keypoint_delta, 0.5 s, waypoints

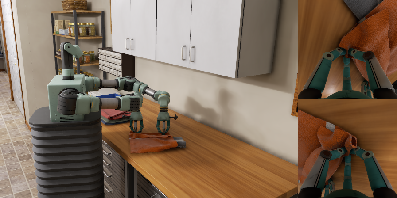R -82 747 1761, 0 98 -19, 3 19 98, 8, tips 0 -10 146, 8 7 147, -12 8 146. L 104 747 1759, 0 98 -19, -1 -19 -98, 7, tips 0 10 147, 8 -5 148, -12 -9 145. Base. Camera 765, 0 28 96, 100 -1 0

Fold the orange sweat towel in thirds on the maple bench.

R503458469500506517498501533t500522487i474484480m525483481 L494458478507501497505502518t500477486i472517477m524516482 B500500500
